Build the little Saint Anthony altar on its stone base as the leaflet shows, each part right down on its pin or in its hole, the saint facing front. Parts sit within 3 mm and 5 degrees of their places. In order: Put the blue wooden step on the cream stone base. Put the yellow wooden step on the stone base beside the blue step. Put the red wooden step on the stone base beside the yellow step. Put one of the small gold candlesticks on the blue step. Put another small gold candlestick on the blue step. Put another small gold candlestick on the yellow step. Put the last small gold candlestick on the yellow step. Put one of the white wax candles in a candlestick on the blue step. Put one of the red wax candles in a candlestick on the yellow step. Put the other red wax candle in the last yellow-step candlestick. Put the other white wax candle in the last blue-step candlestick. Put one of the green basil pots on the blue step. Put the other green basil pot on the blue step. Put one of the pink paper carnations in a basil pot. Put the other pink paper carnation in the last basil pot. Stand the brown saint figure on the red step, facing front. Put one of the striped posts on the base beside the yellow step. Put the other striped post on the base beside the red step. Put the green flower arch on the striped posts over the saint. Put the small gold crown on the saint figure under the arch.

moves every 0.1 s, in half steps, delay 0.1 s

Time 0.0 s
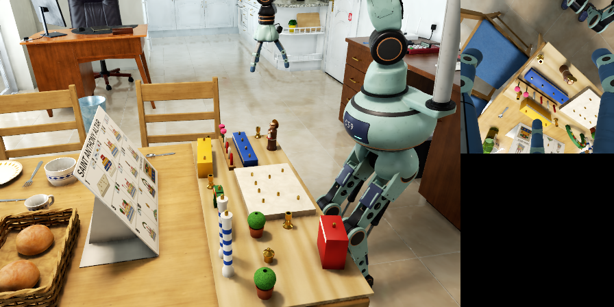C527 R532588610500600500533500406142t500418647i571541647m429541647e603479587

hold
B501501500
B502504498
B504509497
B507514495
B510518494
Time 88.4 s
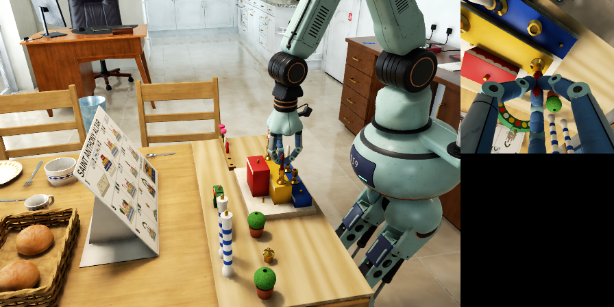C527 R531620477500600502515502401005t500489645i508504645m490505646e576485494

R499502501t500502499i498499499m503499499
Rt500499500i501500500m499501500
Rt500497500i502501500m497501500
Rt500495500i504502500m496502500
R500496500t500492500i507505500m493504500
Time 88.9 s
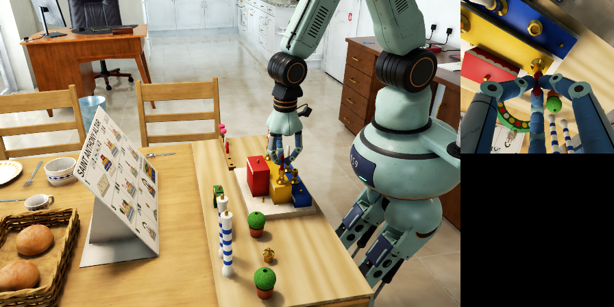C527 R531620477500600502515502401008t500488645i510505646m489506646e576485494

R500478500t500494501i506504501m495503501
R500460500
R499450504500496500500
R494450511500494500500
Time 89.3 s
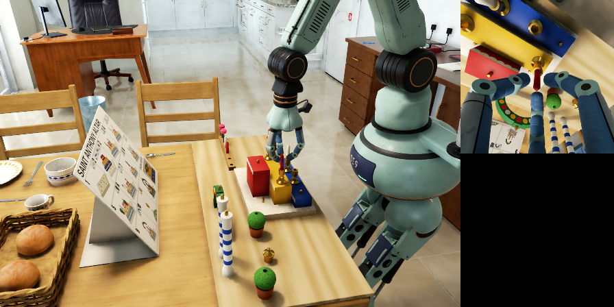C527 R531617477500600502515502401022t500481646i516509646m483509646e580483495

R484466530500490500500
R475484551499486499500
R465504572499482499500
R458520588500480500500
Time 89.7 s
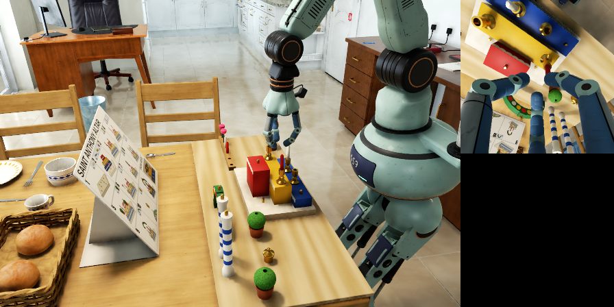C527 R529608482500600502521502402024t500480646i517510647m483510647e584481499

R456530592500480500500
R458532591501478501500
R456532589501478501500
R455532593501478501500
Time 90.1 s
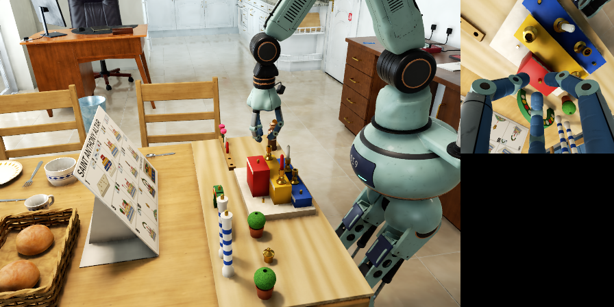C527 R519613503500600501537501407024t500480646i517510647m483510647e575484505

R456532592501478501500
R458532591501478501500
R458532591501478501500
R455530591501478501500
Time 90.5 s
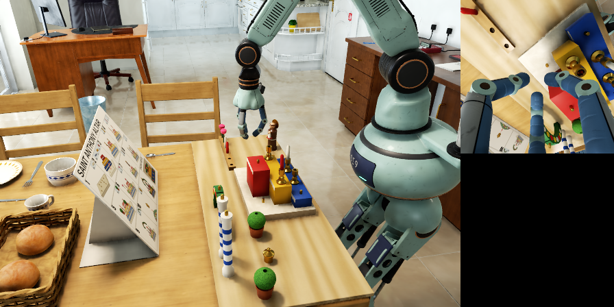C527 R510620523500600501552501415024t500480646i517510647m483510647e565491513

R455530591500478500500
R456532592500478500500
R459534586500480503500
R460536582500480503500
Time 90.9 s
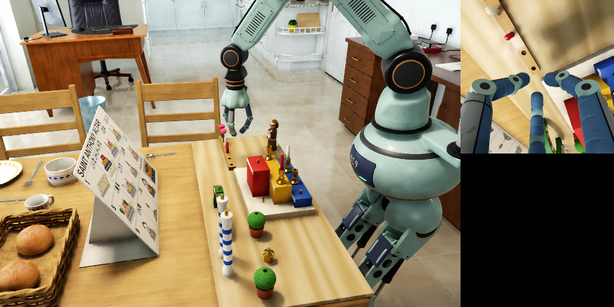C527 R501626541500600500564500423024t500480646i517510647m483510647e556500523

R470536561501484501500
R483532537501488501500
R493520516
R499506504501498501500
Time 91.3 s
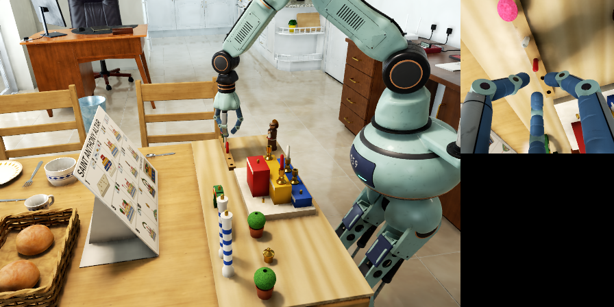C527 R494635557500600500575500433024t500480646i517510647m483510647e549509531

hold
hold
R500518497
R500538497
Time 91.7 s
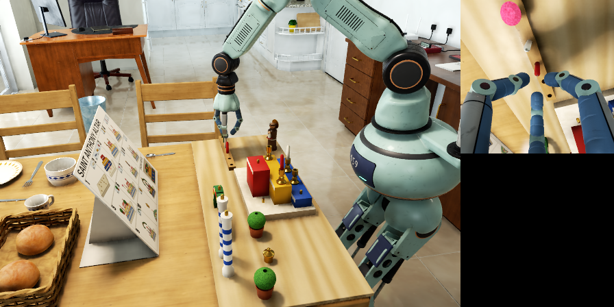C527 R494635558499600500575501434024t500480646i517510647m483510647e549510532

R500546497
R500544497
R500534500
R500524500
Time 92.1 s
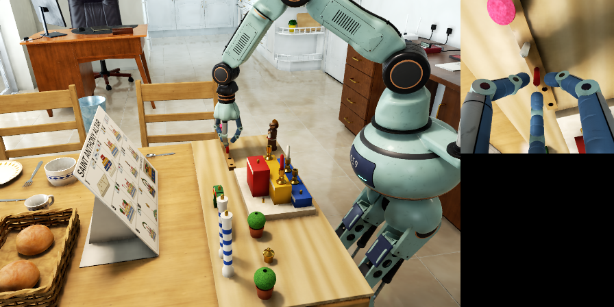C527 R494644557499600500575501434024t500480646i517510647m483510647e545515533

R500512500
R500504500
hold
hold
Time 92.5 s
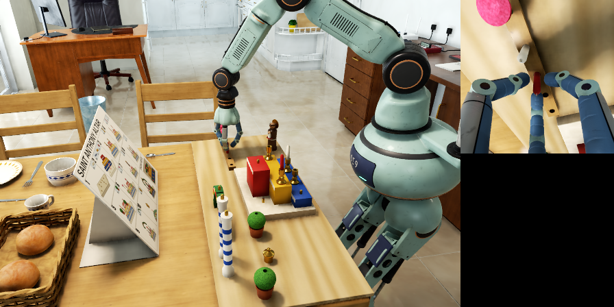C527 R494648557499600500575501434024t500480646i517510647m483510647e544517533

Rt500504500i496498500m505498500
hold
Rt500504500i495498500m505497500
Rt500504500i495497500m505497500
Rt500504500i496497500m505497500
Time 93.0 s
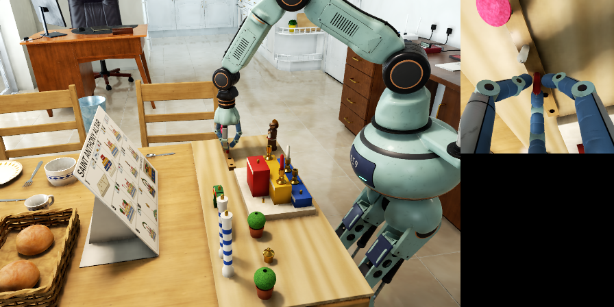C527 R494648557499600500575501434014t500484646i513508647m487507647e544517533

Rt500504501i495497500m505497500
Rt500504500i495497499m505497499
Rt500502499i497498498m504498498
Rt500505497i493496496m508496495
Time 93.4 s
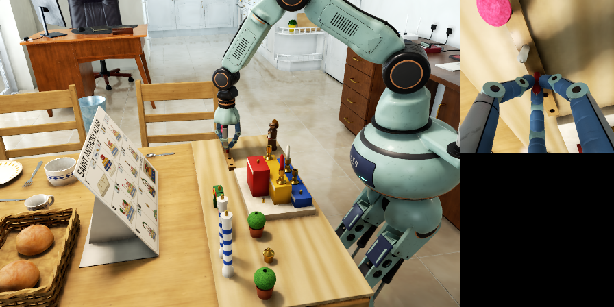C527 R494647557499600500575501434007t500488647i510505648m491505648e544517533

Rt500508495i489494493m511493492
R500492500m511493493
R500478500i489494493
R503462497m511494494
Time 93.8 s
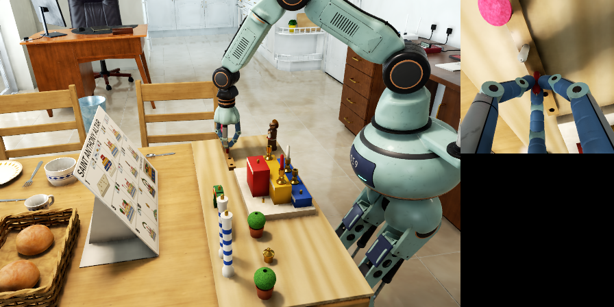C527 R494646557499600500575501434005t500488646i509505646m492504647e544517533

R506450492500502500500
R518442476499504499500
R534434455499506499500
R547434436500508500500
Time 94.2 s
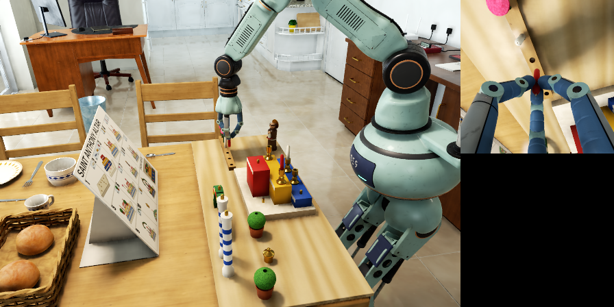C527 R497635553499600500574501432005t500488646i509505646m492504647e549509530

R555440428500508500500
R558446425499508499500
R558448422499508499500
R559448421499508499500
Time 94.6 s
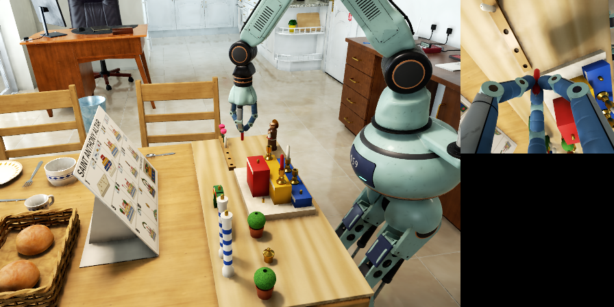C527 R508622537498600500569501428005t500488646i509505646m492504647e561494520

R558448422499508499500
R557452424499508499500
R554458426499508499500
R544472442
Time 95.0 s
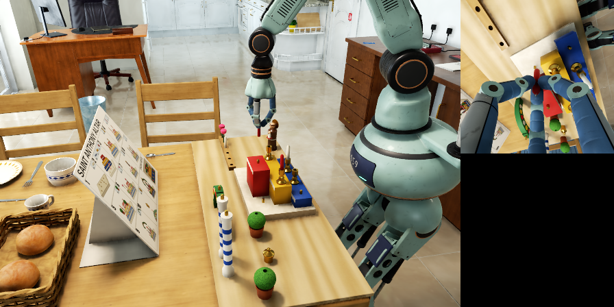C527 R521611520498600500565501424005t500488646i509505646m492504647e577483511

R527492462500504497500
R513506482
R504506493
hold
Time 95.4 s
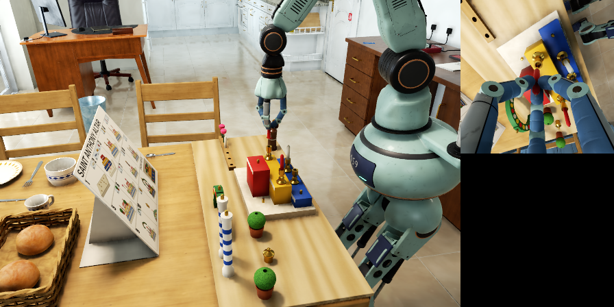C527 R526609513499600500563501422005t500488646i509505646m492504647e583480508

hold
hold
R500514500
R501528499t500508496i491494495
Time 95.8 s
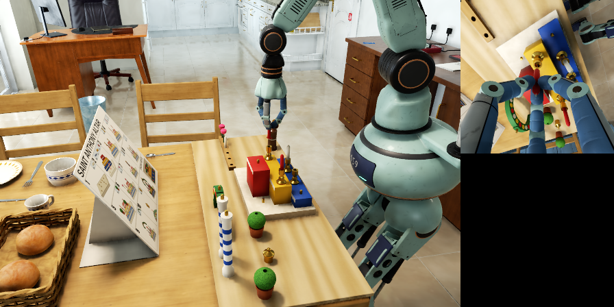C527 R526609513499600500563501422005t500488646i509505646m492504647e583480508

R500530497
R500524497
R501520499
R501518501
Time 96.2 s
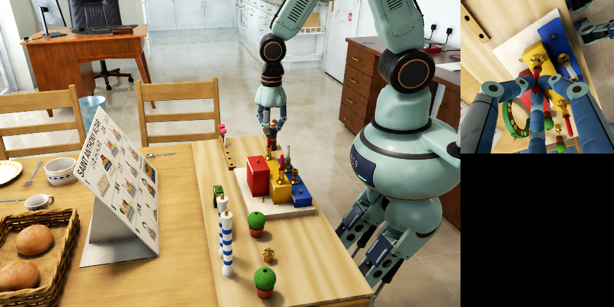C527 R526615512499600500563500422005t500488646i509505646m492505647e579482508

R500516500
R500516500
R500518500
R500518500
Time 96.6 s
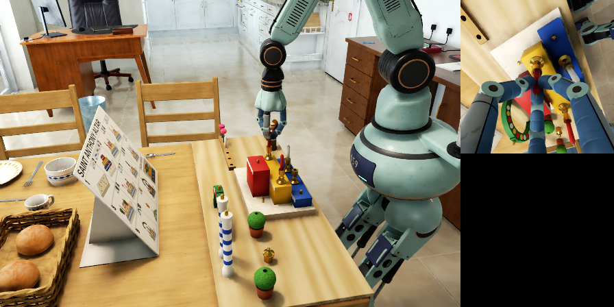C527 R526618512499600500563501422005t500488646i509505646m492505647e576484508

R500514500
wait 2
R500506500t500504498i495497497m505497497
R500504500t500501500i499500500m501500500
Rt500498500i502501500m498501500
Rt500496500i503502500m497502500
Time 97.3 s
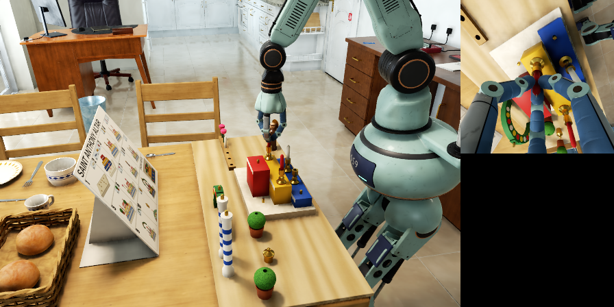C527 R526620513499600500563501422005t500488646i509505646m492505646e575484508

R501502499t500492500i507504500m491505500
R501494499t500492500i507504500
R500476500t500496500i505503500m494503500
R499460501499502501500m498501500
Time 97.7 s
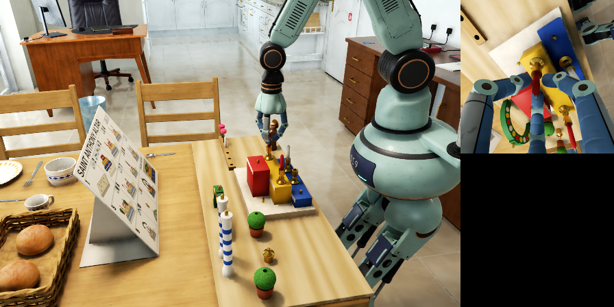C527 R526620512499600500563500422021t500481646i515508647m485509647e575484508

R497450506499508501500
R494452511500514500500
R482466527501524499500
R472486542500530500500
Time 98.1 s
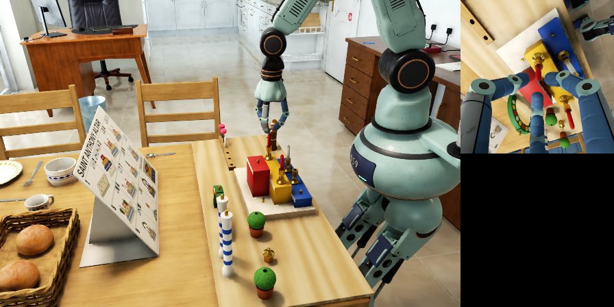C527 R526610514499600500558501419024t500480646i518510646m483510647e583481508

R466504554500534500500
R465514555500536500500
R466520554500536500500
R466522554500536500500
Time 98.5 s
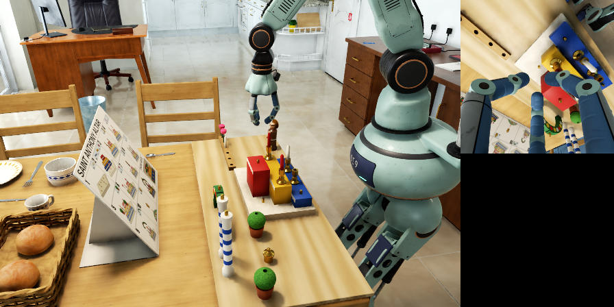C527 R519610524499600500536500407024t500480646i518510647m483510647e578483512

R465524555500536500500
R465524555500536500500
R465524555500536500500
R466522554501536501500
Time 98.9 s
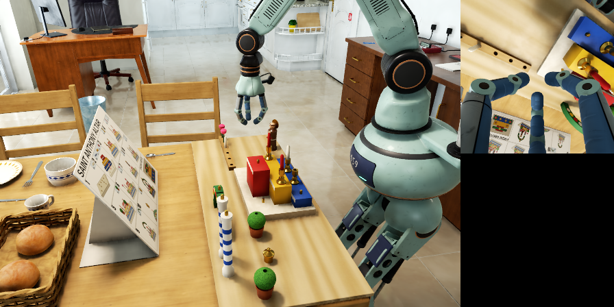C527 R512615537499600499509499400024t500480646i518510647m483510647e569489518

R466522554501536501500
R468522555500536500500
R466522554500536500500
R466524554501536501500
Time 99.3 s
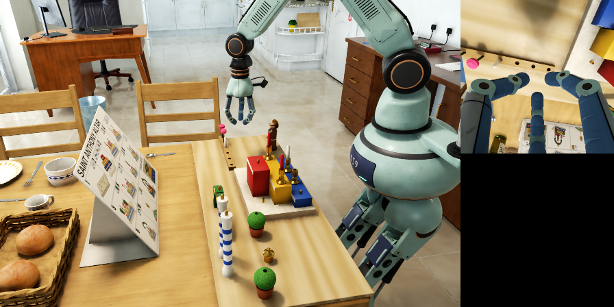C527 R505619547499600499485499401025t500480646i518510647m483510647e561495524

R466526554501536501500
R468528552500536500500
R470534550500536500500
R473540544500536500500
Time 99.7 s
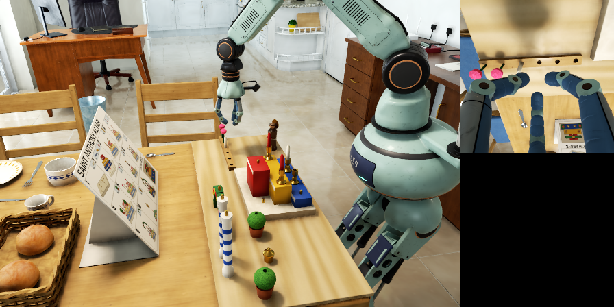C527 R498624559499600500459499409025t500480646i518510647m483510647e555503531

R480544531501532501500
R487542518501526501500
R494526508500514500500
hold
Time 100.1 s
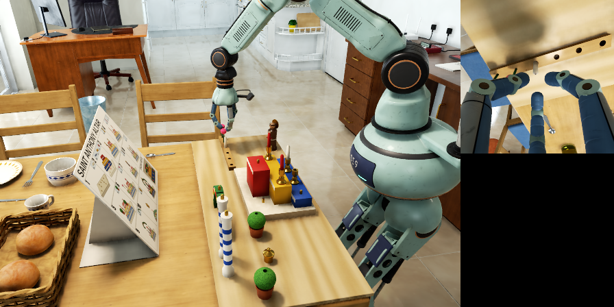C527 R493634568499600500436499424025t500480646i518510647m483510647e549512537

hold
R500498497501500501500
hold
R500500500
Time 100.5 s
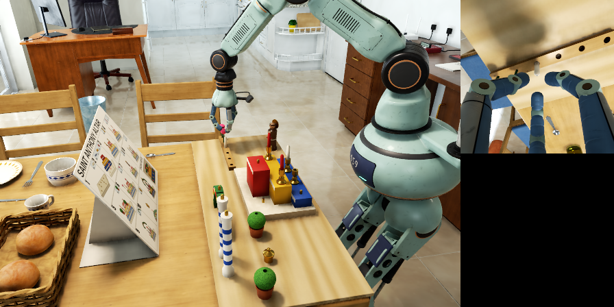C527 R492635568499600500434499425025t500480646i518510647m483510647e548513537

R500504500
R497520500
R497536500
R497544500
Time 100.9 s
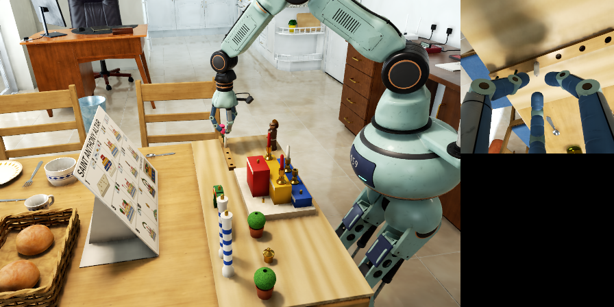C527 R492637568499600500434499425025t500480646i518510647m483510647e548514537

R500544500
R500536500
R500524500
R500512500
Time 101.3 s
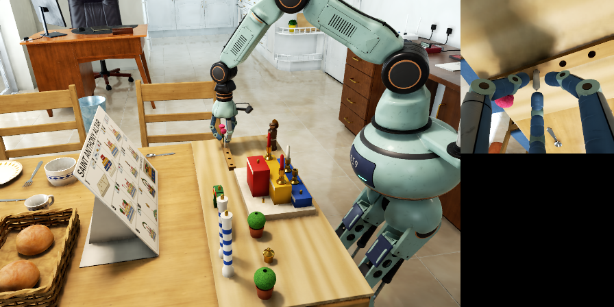C527 R492646568499600500434499425025t500480646i518510647m483510647e545520539

hold
hold
hold
Rt500504500i496498500m504497500
hold
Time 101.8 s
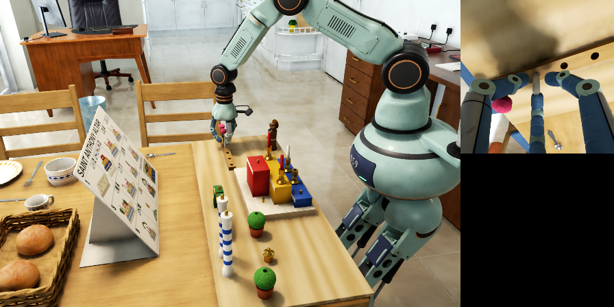C527 R492648568499600500434499425024t500480646i518510647m483510647e544521539

Rt500504501i496498500m505497500
Rt500504501i495498500m505497500
Rt500504500i496498500m505498500
Rt500506500i495498500m505497500
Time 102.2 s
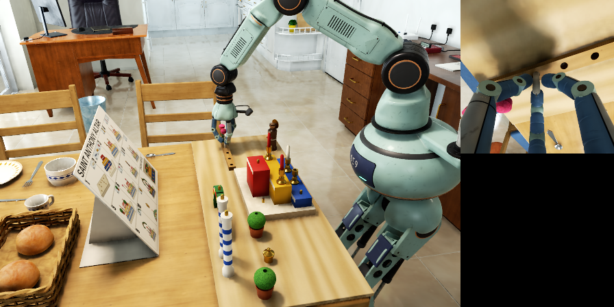C527 R492648568499600500434499425012t500485647i512507647m489506647e544521539

Rt500506500i495497500m505497500
Rt500501499i499499499m502499499
Rt500503497i495497496m506497496
Rt500507496i491494494m510494494
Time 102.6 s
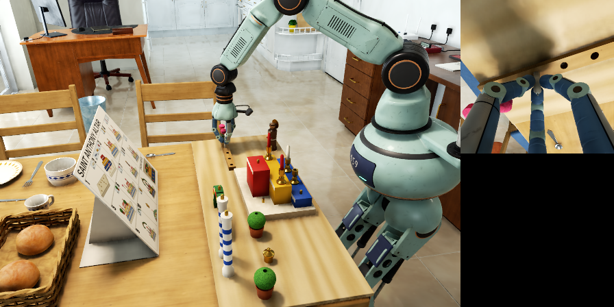C527 R492647568499600500434499425007t500488648i510506648m491505648e544520539

Rt500509496i489494494m512493493
Rm511494493
R500492500t500508496
R500478500
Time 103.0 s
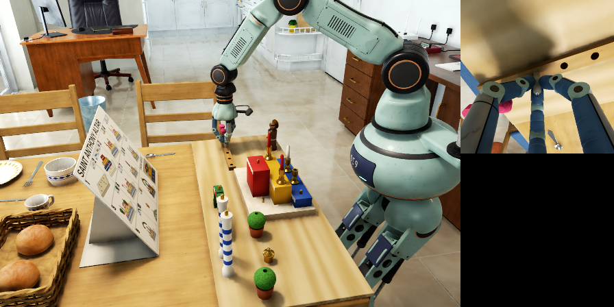C527 R492647568499600500434499425005t500489646i510505646m492505646e544521539

R500464500500498500500
R501456496500492500500
R504446482500482500500
R508440460501474499500
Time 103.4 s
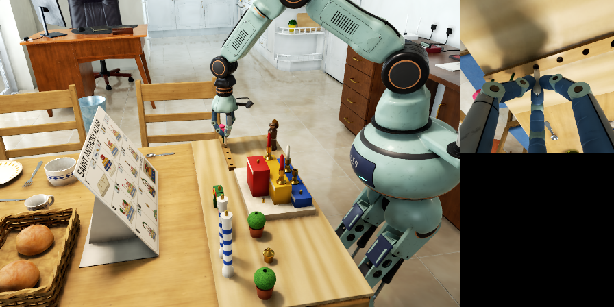C527 R492640568499600500436499423005t500489646i510505646m492505646e547516538

R513442442501468499500
R517452424499466499500
R521464414499466499500
R521474411500466500500
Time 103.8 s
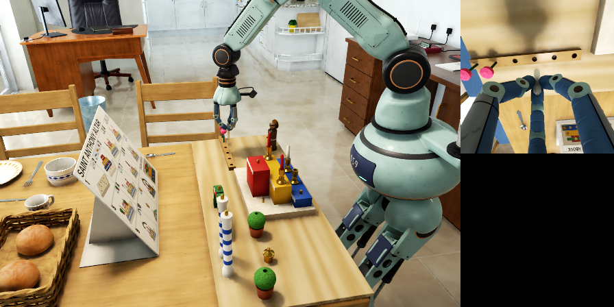C527 R494628556499600500455500411005t500489646i510506646m492505646e552505529

R524478408500464500500
R527480408499464499500
R532480411499464499500
R540480415499466499500
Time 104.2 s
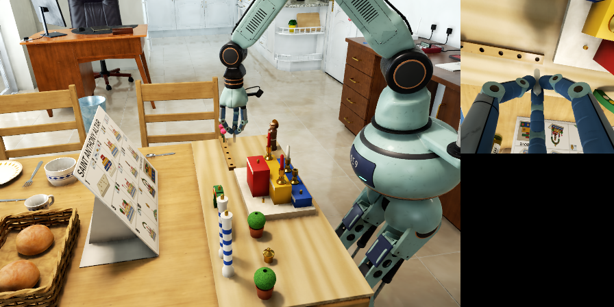C527 R500623533499600500484500401005t500489646i510506646m492505646e558497519

R545480418499466499500
R551480424499466499500
R558480425499466499500
R565480429499464499500
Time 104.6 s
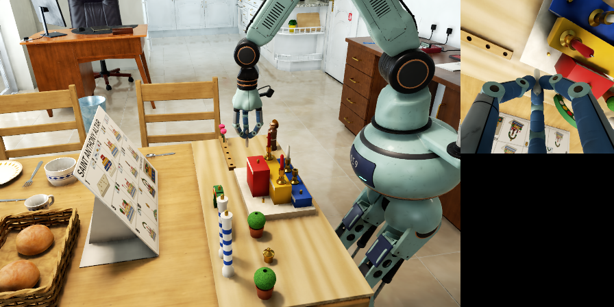C527 R511618515499600500510500400005t500489646i510506646m492505646e566490510

R568480435499464499500
R572480439499466499500
R573480443499466499500
R576482443499466499500
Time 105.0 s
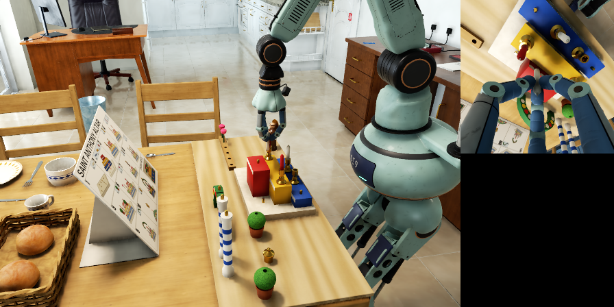C527 R526614501499600500536500407005t500489646i510506646m492505646e578483505

R573492446499468499500
R566504453499470499500
R548516466499476499500
R527526479499482499500
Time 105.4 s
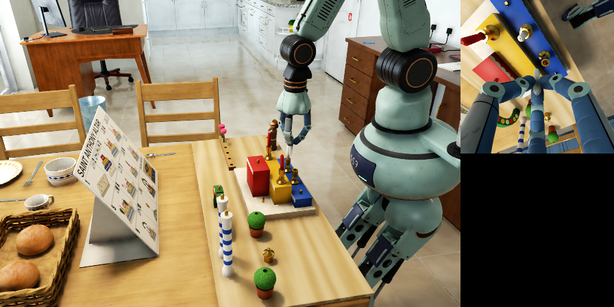C527 R541613490499600499557500418005t500489646i510506646m492505646e589479502

R510524490500488497500
R503512497
hold
R501500501499500501500
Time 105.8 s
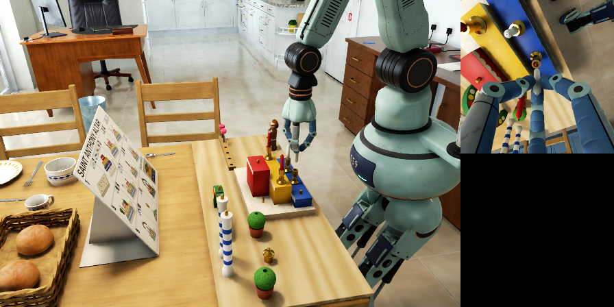C527 R543617488501600500563499422005t500489646i510506646m492505646e586479500

hold
hold
R497514500
R497526500
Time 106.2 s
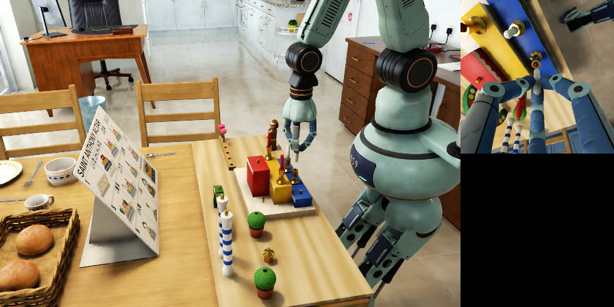C527 R543617488500600499563499422005t500489646i510506646m492505646e587479501

R497530500
R499526501499500499500
R499520501i490494494m510494494
R500518500
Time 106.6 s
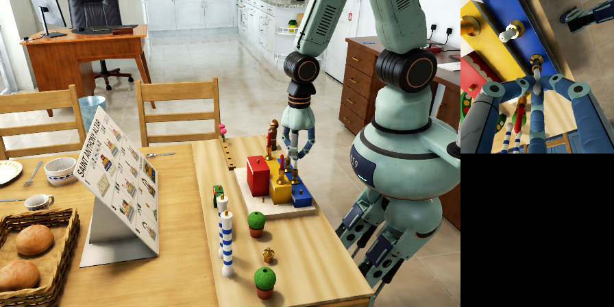C527 R543623488501600498563498422005t500489646i510506646m492505646e580482499

R499516499
R499516499
R500518500
R500518500
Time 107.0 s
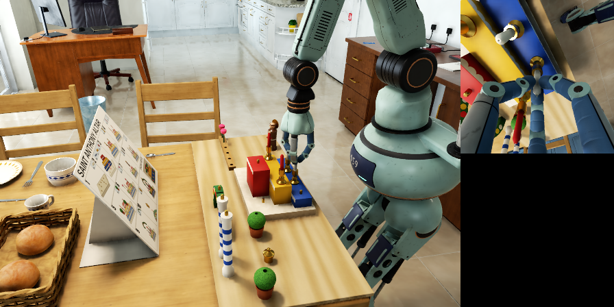C527 R543626488501600498563498422005t500489646i509505646m492505646e577484498

hold
hold
R500506500t500506497i493495496m507495496
R500504500t500502499i497498499m503498499
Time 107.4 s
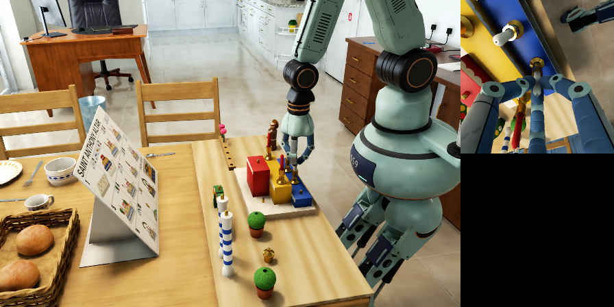C527 R543627488501600498563498422005t500489646i510506646m492505646e575485498

R500502500t500499500i501500500m499500500
Rt500497500i503502500m497502500
Rt500495500i504502500m496502500
R500498500t500482500i515509500m483510500
R500480500t500476500i522513500m477513500
R500462500i518510500
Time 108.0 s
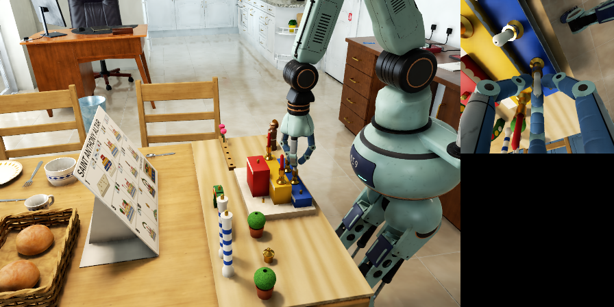C527 R543627488501600498563498422020t500481646i515509646m486508647e576485498

R500444497t500490500
R496430493
R486436483
R479450470
